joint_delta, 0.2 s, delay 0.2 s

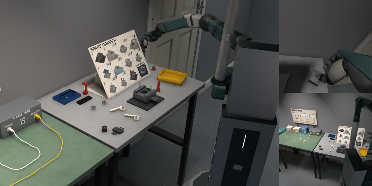R joints -57 66 51 23 30, 467 681 81, -19 26 -95, 84 55 -2, 11, tips 15 28 125, 15 65 126, 7 44 75. Torso joints 669. Base. Camera -1750 290 1017, 86 15 -49, 20 -98 6

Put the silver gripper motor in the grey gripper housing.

R493521495480508499t500500500i500500500m500500500 B500500500
